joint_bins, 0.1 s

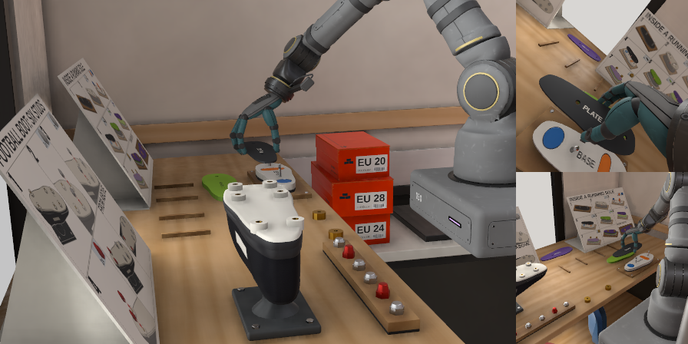R joints 53 27 5 102 49 42 -81, 438 -265 92, 0 16 -99, 100 0 0, 56, tips 13 1 105, 18 68 105, 3 71 105. Torso joints 506. Base. Camera 667 1180 396, -15 -96 -23, -99 16 -3

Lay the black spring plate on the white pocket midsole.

133 130 126 126 128 132 123 132 128 128 128 128 128 128 128 128 128 128 128 128 128
